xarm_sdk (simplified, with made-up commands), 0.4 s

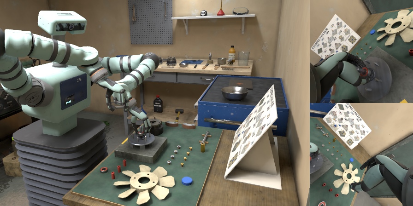R 429 -167 275, 0 0 -100, 100 0 0, 31, tips 12 9 104, 13 69 105, 5 37 62. L 431 1 105, 0 0 -100, -100 0 0, 25, tips 13 -20 104, 21 -57 105, 6 -58 104. Base. Camera 885 -912 583, -37 87 -32, 93 37 -4
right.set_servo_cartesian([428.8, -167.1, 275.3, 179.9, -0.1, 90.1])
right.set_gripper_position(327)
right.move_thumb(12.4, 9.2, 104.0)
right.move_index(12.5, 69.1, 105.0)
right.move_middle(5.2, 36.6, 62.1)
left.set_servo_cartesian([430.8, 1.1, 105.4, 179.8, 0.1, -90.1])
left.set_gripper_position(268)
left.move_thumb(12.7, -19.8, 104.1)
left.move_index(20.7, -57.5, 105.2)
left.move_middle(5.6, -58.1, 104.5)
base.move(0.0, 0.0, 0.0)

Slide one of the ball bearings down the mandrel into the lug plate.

right.set_servo_cartesian([428.7, -167.3, 275.4, 179.9, -0.2, 90.1])
right.set_gripper_position(325)
right.move_thumb(12.5, 9.1, 104.0)
right.move_index(12.6, 68.4, 105.0)
left.set_servo_cartesian([430.4, 1.9, 92.8, 179.9, 0.0, -90.1])
left.set_gripper_position(112)
left.move_thumb(14.4, -34.2, 100.5)
left.move_index(19.4, -49.6, 103.3)
left.move_middle(5.4, -51.6, 102.3)
